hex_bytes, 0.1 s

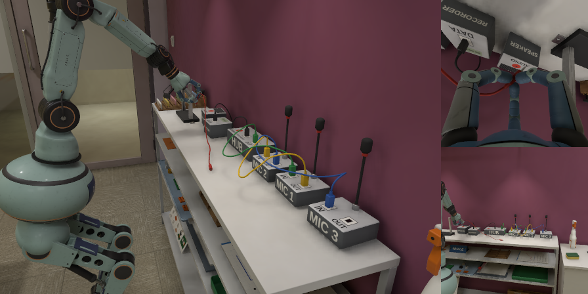R -106 297 1383, 60 77 20, -19 -11 98, 9, tips 0 -13 132, 10 5 132, -11 6 132. Base. Camera 424, 0 35 94, 100 0 0

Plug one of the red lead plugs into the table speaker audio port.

7CE80C8258517CC730FFF800800800800800800800800800800800800
